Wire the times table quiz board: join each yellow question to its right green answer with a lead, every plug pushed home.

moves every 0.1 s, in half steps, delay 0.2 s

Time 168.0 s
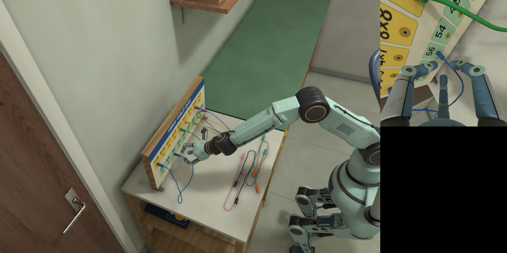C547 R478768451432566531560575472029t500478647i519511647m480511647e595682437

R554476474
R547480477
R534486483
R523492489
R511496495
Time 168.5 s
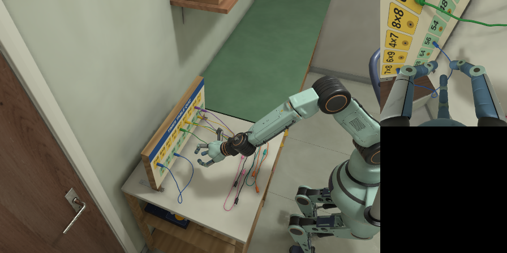C547 R494761444432566532560575472029t500478647i519511647m480511647e606669435

hold
hold
R500500500
hold
R504500498500504500500
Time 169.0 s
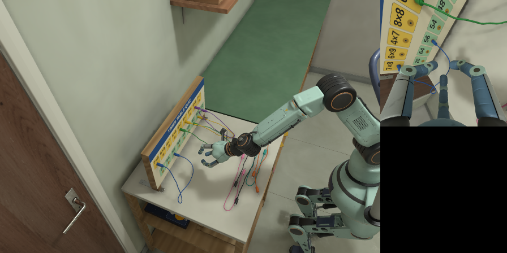C547 R497760442432566532560575472029t500478647i519511647m480511647e608668434

R509502496500510500500
R518504491500518500500
R527506487500528500500
R532508484502534499500
R533508482503536501500
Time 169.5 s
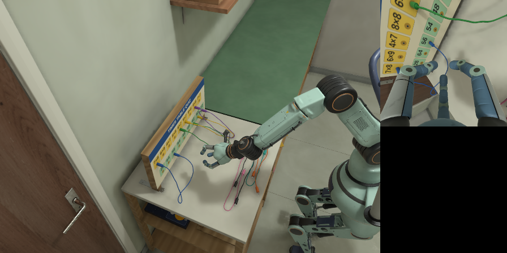C547 R500761441435566538557575466029t500478647i519511647m480511647e608667433

R535508481501538502500
R536508483500538500500
R537510484502538499500
R534508483502538499500
R536510483500538500500
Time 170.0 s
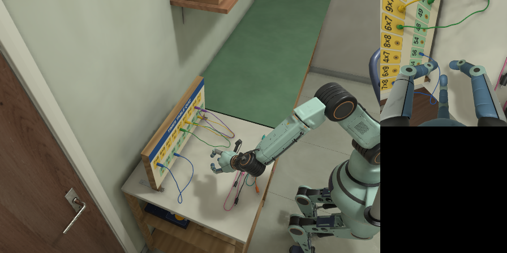C547 R510763437452565558542576449029t500478647i519511647m480511647e606670426

R534508483500538500500
R534508483502538499500
R534508483502538499500
R535510485500538500500
R535510485500538500500
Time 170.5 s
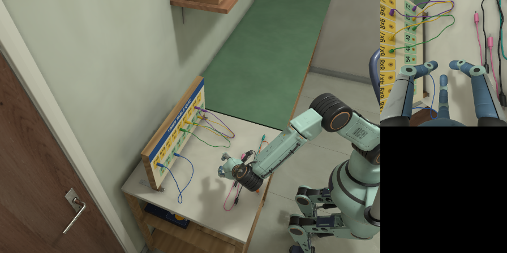C547 R521765433476565572521576439029t500478647i519511647m480511647e602675419

R535508485500538500500
R535508485502538499500
R535508485502538499500
R535508485500538500500
R535510485500538500500
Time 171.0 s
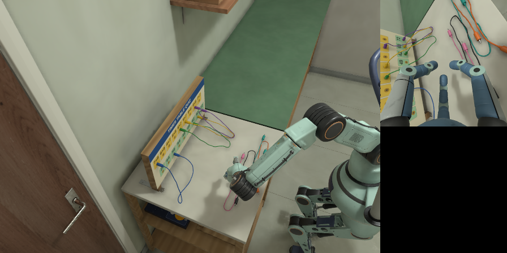C547 R531767429502564576498576436029t500478647i519511647m480511647e597682414

R536508487500538500500
R533516491500534500500
R530528497500528500500
R521536503502520499500
R511534508
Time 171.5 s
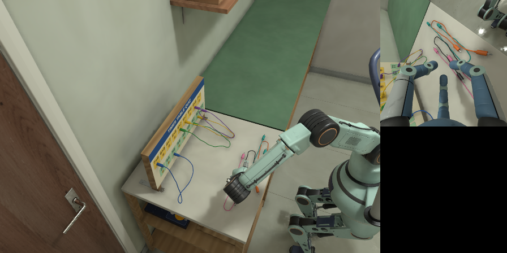C547 R542771426527565571477576440029t500478647i519511647m480511647e593687413

R503526507
R502512504
hold
hold
R497506504t500511500i490495500m510494500
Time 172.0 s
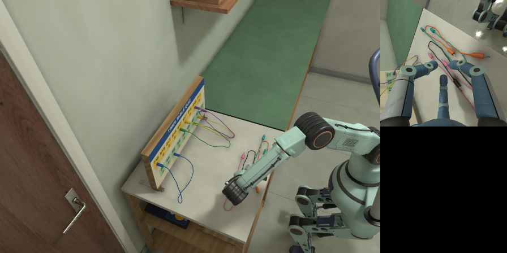C547 R544777427532564570473577442029t500478647i519511647m480511647e591691413

R497514508500502500500t500508497i491495496m510495496
R496522515500504500500t500504499i496498499m504498499
R493528519498504501500t500503499i497498498m504498498
R493532521498506501500t500513495i486492492m515491492
R493534521500506500500t500502501i499499501m501499501
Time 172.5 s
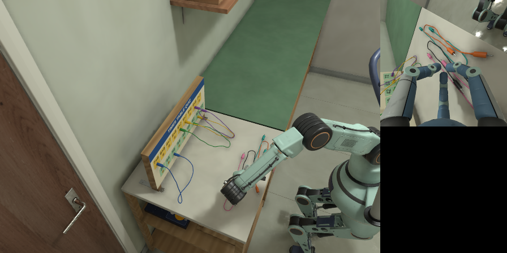C547 R543781429533564569472577442012t500485645i512507645m488507645e589692414

R493536521500504500500t500499502i501501503m498501503
R493538519500504500500t500499501i502501502m499501501
R495534513t500510495i489494493m512493493
R498530505t500504499i496498498m504498498
R501522502t500507496i490494494m510495494
